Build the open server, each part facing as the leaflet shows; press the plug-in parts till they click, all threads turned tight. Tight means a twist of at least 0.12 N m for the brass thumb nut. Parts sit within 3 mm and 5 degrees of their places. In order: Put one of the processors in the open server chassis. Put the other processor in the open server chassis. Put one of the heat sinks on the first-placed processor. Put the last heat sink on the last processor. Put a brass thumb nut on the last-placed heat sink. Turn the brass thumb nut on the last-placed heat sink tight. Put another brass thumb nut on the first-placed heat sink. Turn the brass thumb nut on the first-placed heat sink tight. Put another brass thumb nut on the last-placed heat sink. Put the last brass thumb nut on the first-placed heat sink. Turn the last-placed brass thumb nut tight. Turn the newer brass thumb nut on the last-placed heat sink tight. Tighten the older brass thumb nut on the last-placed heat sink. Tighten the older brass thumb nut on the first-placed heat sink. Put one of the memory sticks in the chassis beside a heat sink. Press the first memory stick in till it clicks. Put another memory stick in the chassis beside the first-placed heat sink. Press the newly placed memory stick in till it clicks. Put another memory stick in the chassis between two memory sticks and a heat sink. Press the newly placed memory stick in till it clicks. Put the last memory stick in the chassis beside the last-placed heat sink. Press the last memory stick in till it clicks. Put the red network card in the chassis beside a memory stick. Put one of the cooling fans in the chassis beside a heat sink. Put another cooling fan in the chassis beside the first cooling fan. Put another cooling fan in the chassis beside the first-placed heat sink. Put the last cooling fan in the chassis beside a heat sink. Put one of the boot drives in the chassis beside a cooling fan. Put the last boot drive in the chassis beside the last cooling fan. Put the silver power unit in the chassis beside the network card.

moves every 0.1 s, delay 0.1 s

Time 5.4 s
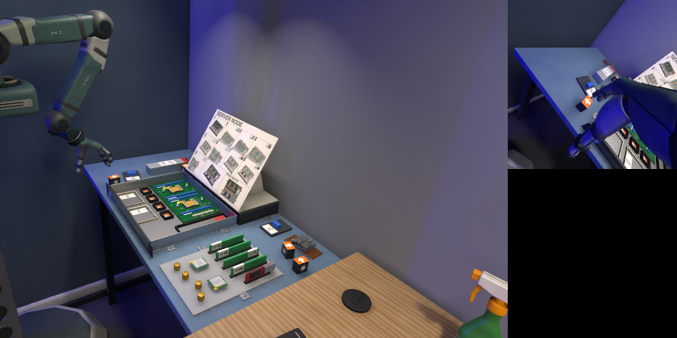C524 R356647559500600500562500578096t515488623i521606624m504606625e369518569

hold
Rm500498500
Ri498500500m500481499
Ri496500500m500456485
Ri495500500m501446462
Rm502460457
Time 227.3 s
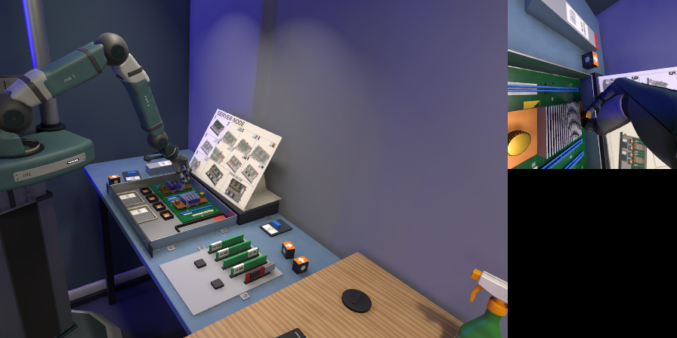C524 R444663579539591486527503596006t516531624i516559626m506545565e393532531

R500500499508510504500
R502500499509515508500t501507498
R503500499508517512500
R503500499507518514500
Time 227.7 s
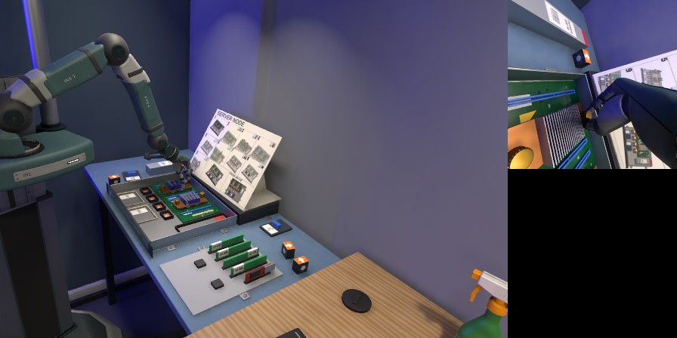C524 R444663579523597491549496587006t514532624i516560626m506545565e394533530

R503500499508519513500
R502500499509519512500t503508498i501493498
R502500499509519512500t503510498i501492498m500500499
R502500498510519511500t504511497i502490497
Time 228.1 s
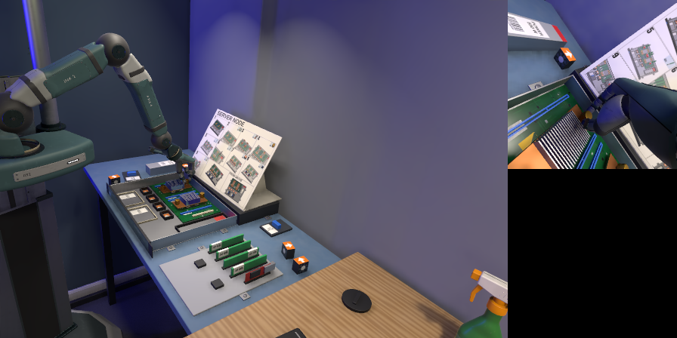C524 R445663578506600499570496572005t514532624i516560626m506545565e395532529

R502501498511520510500t504512497i502489497
R501501498512520509500t504513496i502488496m500500499
R501501498513519508500
R500501497513518507500
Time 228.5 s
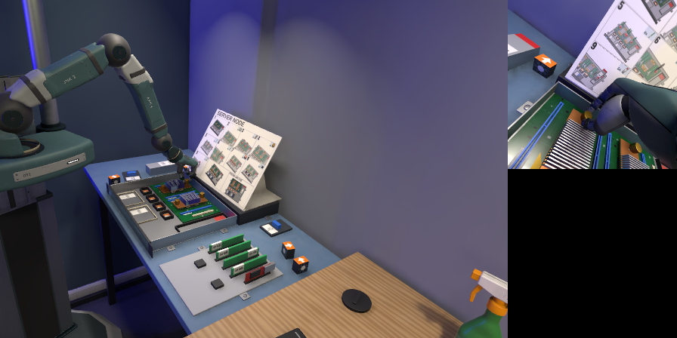C524 R445663578495598517588496548005t513532624i516559626m506545563e396533528

R500501497514518507500t505513496
R500502498513516506500
R499502498512512504500
R499501499507507502500
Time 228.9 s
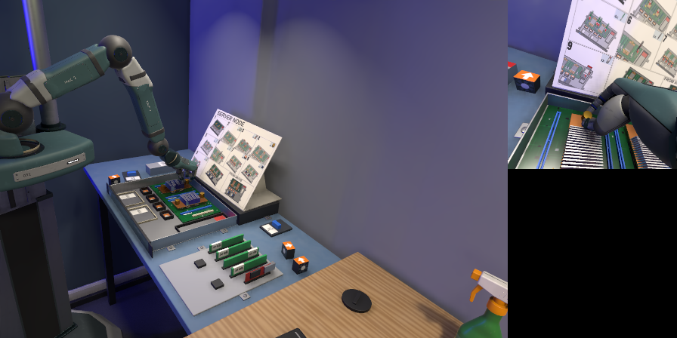C524 R445663578494592538597497524004t514533624i516559626m506545563e397534527

hold
R500501501
hold
Rt504510498i501490497
Rt501503499i500497499
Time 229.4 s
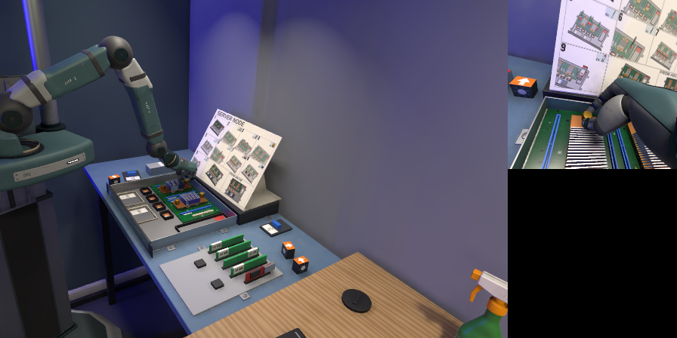C524 R445663578493592539597497523004t514533624i516559626m506545563e397534527

Rt500499500i500501500
Rt500497500i500503500
Rt501495500i500505500
Rt501496500i500504500
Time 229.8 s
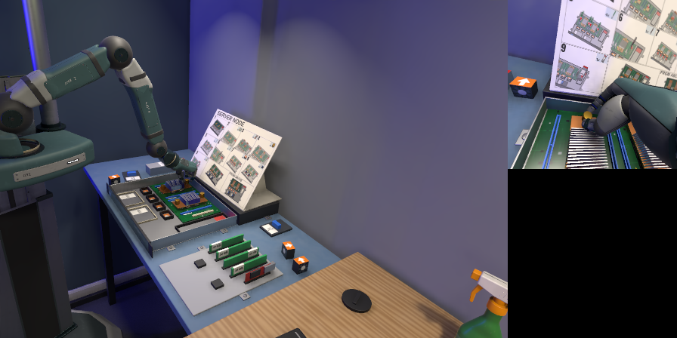C524 R445663578493592539597497523007t512532624i516562626m506545563e397534527

Rt501496500
Rt502495501
R499500499
R499494499t502494501
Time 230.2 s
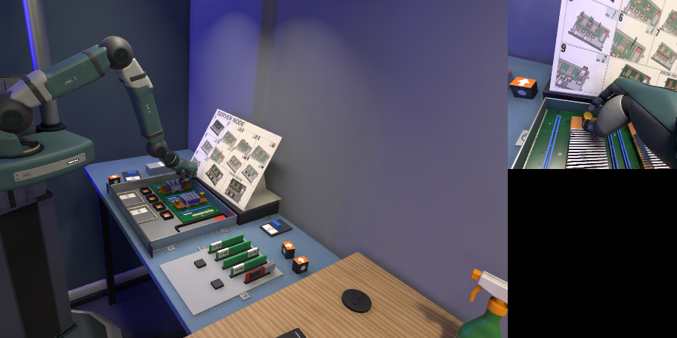C524 R445662578493592539597497523010t513530623i516565626m506545563e397534527

R498488499t502494501
R499484499t501497500i500501500m500500501
R500484500t500502500m500500502
R500490500m500499507
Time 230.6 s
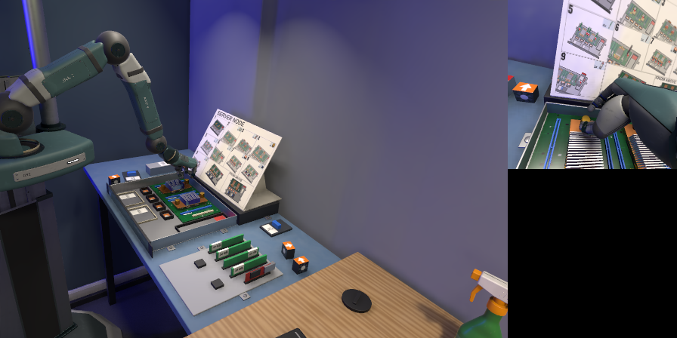C524 R445657578494592539597497523014t515526624i516566626m506545564e395529526

Rm500500505
Rt500501500m500500502
R500500500m500500502
R499500499
R491500491m500501503
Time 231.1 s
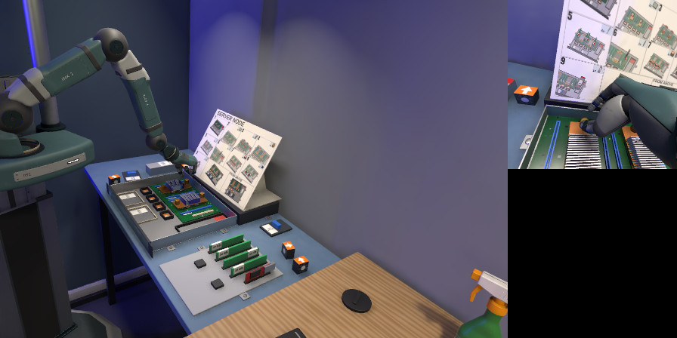C524 R444656577494592539597497523012t515528624i516566626m507544570e395529525

R483500483m500500502
R480499480m500500502
R481499481m500500502
R488500488500500500500
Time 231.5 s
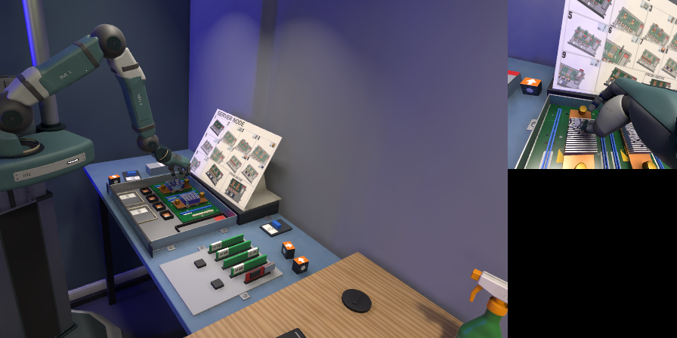C524 R436656570494592539597497523012t515528624i516566626m507544573e393525524

Rm500500502
hold
hold
Rt501500500
Rt515504501i499507501m499499504
